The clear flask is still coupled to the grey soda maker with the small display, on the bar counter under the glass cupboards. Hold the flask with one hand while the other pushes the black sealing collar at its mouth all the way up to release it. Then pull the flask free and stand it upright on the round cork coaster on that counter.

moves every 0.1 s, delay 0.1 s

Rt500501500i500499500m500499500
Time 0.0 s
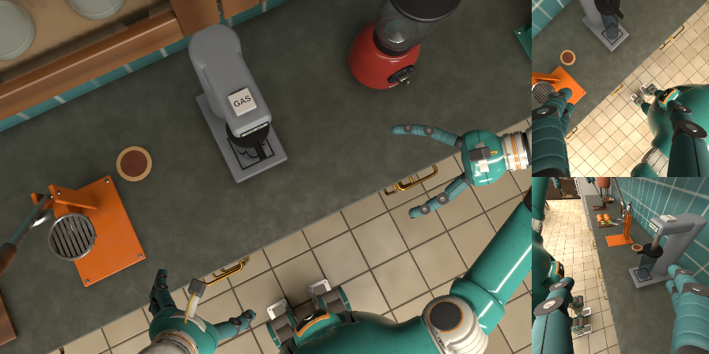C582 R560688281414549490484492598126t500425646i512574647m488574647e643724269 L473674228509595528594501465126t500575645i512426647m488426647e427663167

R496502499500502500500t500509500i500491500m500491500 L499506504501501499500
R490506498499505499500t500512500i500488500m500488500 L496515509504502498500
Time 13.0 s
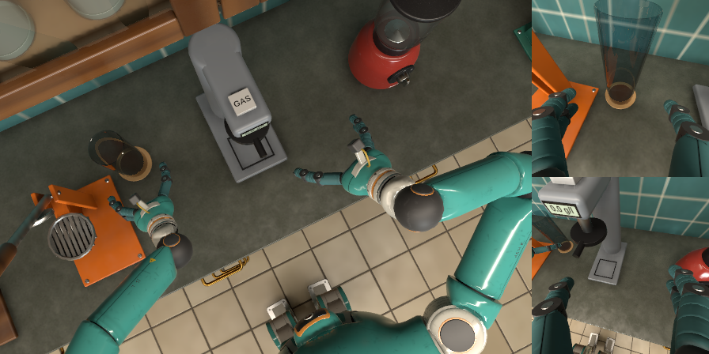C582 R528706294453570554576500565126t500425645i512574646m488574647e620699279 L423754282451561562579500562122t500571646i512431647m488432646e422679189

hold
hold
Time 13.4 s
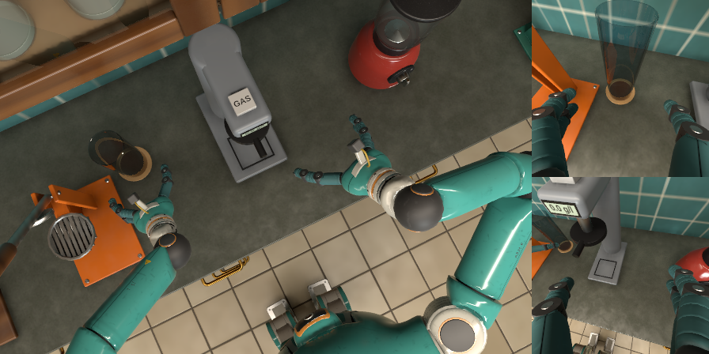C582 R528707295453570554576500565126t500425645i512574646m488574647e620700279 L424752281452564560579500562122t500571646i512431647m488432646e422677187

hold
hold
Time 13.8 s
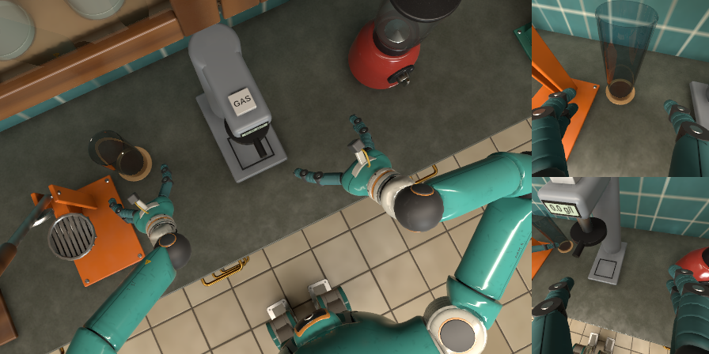C582 R528707294453570554576500565126t500425645i512574646m488574647e620700279 L424752281452564560579500562122t500571646i512431647m488432646e422677187

hold
hold
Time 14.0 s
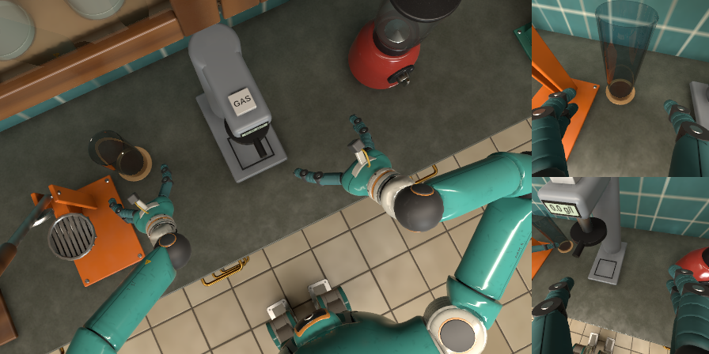C582 R528707294453570554576500565126t500425645i512574646m488574647e620700279 L424752281452564560579500562122t500571646i512431647m488432646e422677188

done
